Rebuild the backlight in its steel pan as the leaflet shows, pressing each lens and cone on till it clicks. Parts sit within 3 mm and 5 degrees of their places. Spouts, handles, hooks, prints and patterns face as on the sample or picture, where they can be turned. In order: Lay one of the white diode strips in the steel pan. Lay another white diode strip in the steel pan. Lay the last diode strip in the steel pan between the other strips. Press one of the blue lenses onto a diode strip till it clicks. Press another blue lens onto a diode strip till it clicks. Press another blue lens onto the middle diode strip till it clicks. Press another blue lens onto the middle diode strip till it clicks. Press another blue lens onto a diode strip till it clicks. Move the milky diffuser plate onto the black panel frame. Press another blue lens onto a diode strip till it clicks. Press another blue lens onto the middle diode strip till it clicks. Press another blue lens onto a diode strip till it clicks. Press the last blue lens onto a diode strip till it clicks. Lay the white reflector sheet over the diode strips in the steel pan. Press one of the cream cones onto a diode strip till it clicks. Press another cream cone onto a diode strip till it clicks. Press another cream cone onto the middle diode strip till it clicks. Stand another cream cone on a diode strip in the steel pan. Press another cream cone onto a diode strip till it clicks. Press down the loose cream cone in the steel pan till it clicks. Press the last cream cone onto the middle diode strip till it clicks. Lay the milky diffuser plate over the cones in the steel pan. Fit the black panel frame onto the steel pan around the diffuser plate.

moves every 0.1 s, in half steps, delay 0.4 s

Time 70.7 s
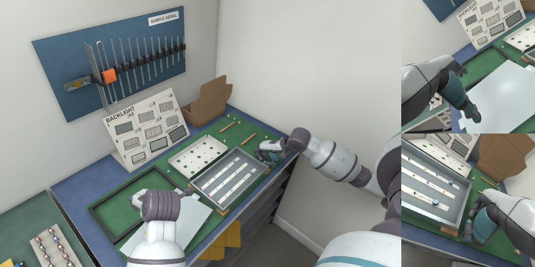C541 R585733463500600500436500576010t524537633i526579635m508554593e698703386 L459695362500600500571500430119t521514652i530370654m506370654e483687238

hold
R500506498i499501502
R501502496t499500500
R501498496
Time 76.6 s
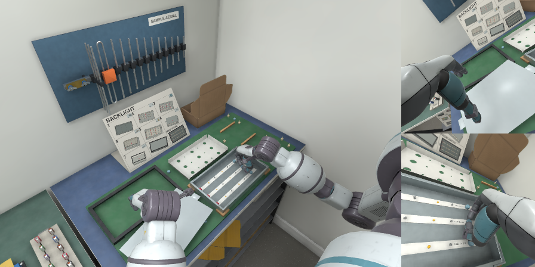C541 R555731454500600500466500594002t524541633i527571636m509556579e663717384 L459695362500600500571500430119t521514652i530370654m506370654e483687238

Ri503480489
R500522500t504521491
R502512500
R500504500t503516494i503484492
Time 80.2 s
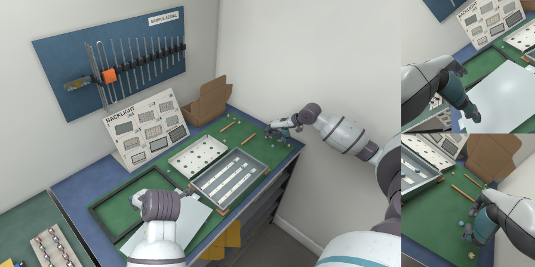C541 R604724494500600500423500564010t524537633i526580635m509554592e706688403 L459695362500600500571500430119t521514652i530370654m506370654e483687238

R495532495
R499530498
R500526498
R500516500
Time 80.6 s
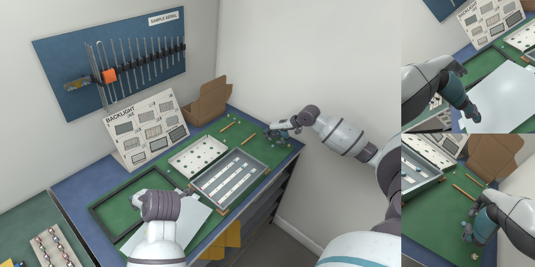C541 R602727493500600499423501564010t524537633i526580635m509554592e705689402 L459695362500600500571500430119t521514652i530370654m506370654e483687238

hold
hold
Ri499500501
R500508500500498500500i499500502
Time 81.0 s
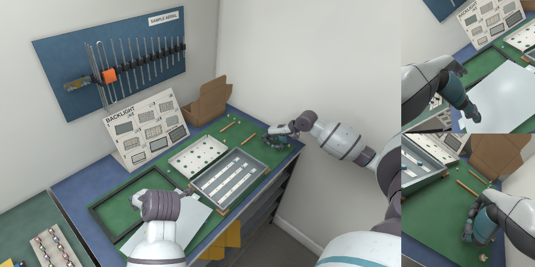C541 R602733492500600500423500564010t524537633i526579634m509554592e704691400 L459695362500600500571500430119t521514652i530370654m506370654e483687238

R502504500t500501500
R502500499
R502498500
R502496500i500501501
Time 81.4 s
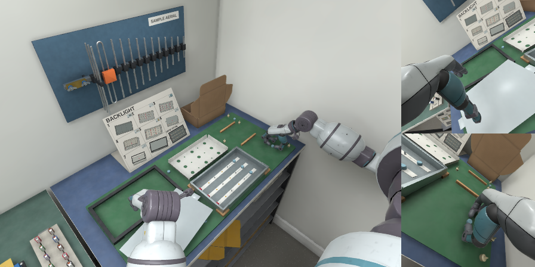C541 R602733492500600500423500564010t524536633i526579634m509554592e704691400 L459695362500600500571500430119t521514652i530370654m506370654e483687238

hold
hold
Rt500501500i500497499
Rt500504500i501494499
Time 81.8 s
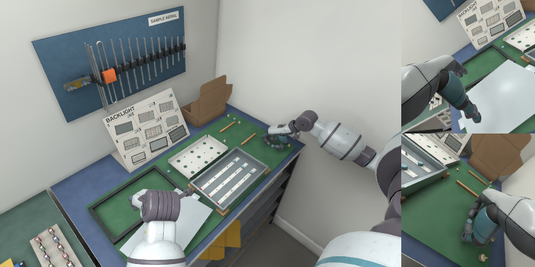C541 R602732492500600500423500564009t524537633i526579636m509554592e705691400 L459695362500600500571500430119t521514652i530370654m506370654e483688238

Ri501494499
Rt500503500i501495500
Rt500502500i500495500
Rt500503500i500495500
Rt500499500i500499500
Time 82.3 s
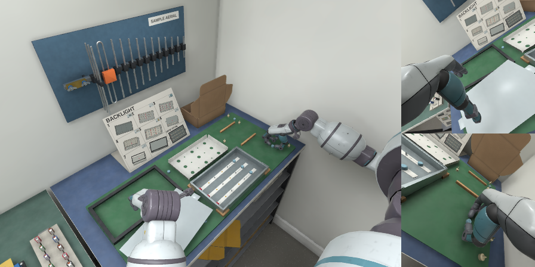C541 R602732492500600500423500564007t524539633i526577636m509554592e705691400 L459695362500600500571500430119t521514652i530370654m506370654e483687238

Rt501502498i501497498m500500499
R500498500m500500497
R500484500t500504498i500496498m500500496
R497468497500502500500t500504499i500496499m500500496
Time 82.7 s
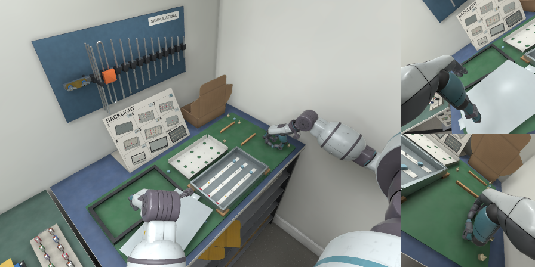C541 R602732492500600500423500564001t524541634i527572636m509554592e705691400 L459695362500600500571500430119t521514652i530370654m506370654e483687238

R482452483500508500500t500505499m500500496
R463448468500516500500m500500496
R441464448500526498500i501496498m500500496e457536489
R426486434500532498500i501495497m500500496e439556479
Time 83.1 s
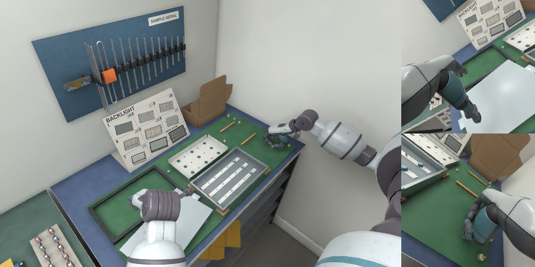C541 R602730492500600500423500564001t525541633i527571635m509554590e705690400 L459695362500600500571500430119t521514652i530370654m506370654e483687238

R416496430500534500500t501506497i501494497m500500496
R417502428498534500500t501507497m500500497
R418498430500534498500t501508496i501493496m500501497
R419500429500534498500t501509496i502492496
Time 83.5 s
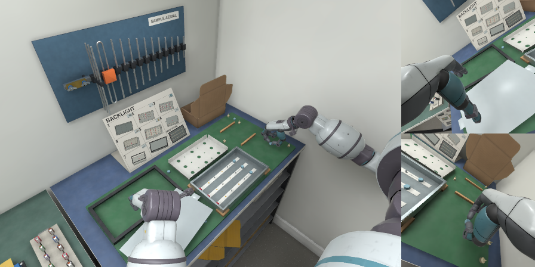C541 R595721486500600500431500573000t524542633i527571636m509554585e701694400 L459695362500600500571500430119t521514652i530370654m506370654e483687238

R417500428500536500500t501510496i502491496
R417500428500536500500m500501499
R417500428500534498500i501491495
R417502428499534498500
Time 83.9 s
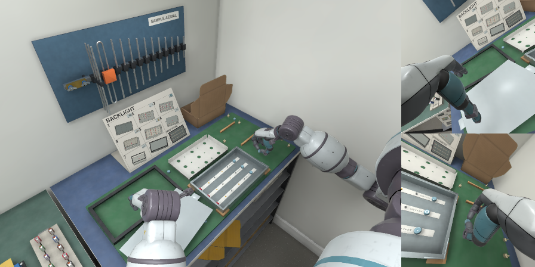C541 R577721470500600500452500588001t524542633i527571636m509555580e684706395 L459695362500600500571500430119t521514652i530370654m506370654e483687238

R418502430499534498500
R424506434500532498500
R432512440500528498500e413510468
R444518451499522498500
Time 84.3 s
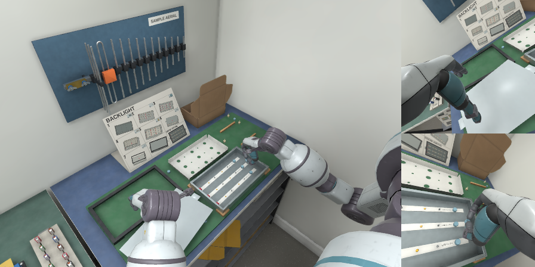C541 R559720454499600500478500598001t524542634i527571636m509556579e660717387 L459695362500600500571500430119t521514652i530370654m506370654e483688238

R468526472499512498500
R490532491500504500500
R500522500
Rt501506497i501493496
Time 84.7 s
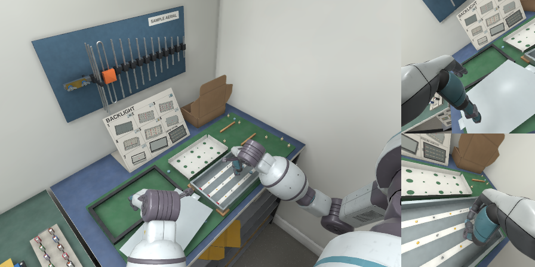C541 R542722440500600500503500600001t524542634i527571636m509556578e638721379 L459695362500600500571500430119t521514652i530370654m506370654e483687238

Rt501504498i501495497
Rm500500501
R502502500
R506508501
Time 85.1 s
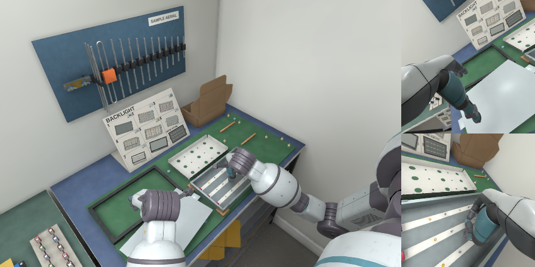C541 R538727436500600500508500600001t524542634i527571636m509556578e634722375 L459695362500600500571500430119t521514652i530370654m506370654e483687238

R510514502
R508518502
R502516500
R500510500
